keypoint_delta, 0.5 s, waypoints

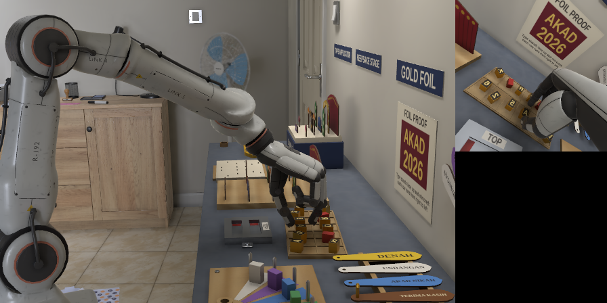R 152 447 1197, 5 100 1, 100 -5 0, 14, tips 22 42 176, 22 92 178, 9 62 105, -14 57 93, -30 56 84. Base. Camera 1298, -1 23 97, 100 3 0

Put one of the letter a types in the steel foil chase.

R500514501507499500492500500t500505500i500495500m500500501r500500501l500500500 B500500500
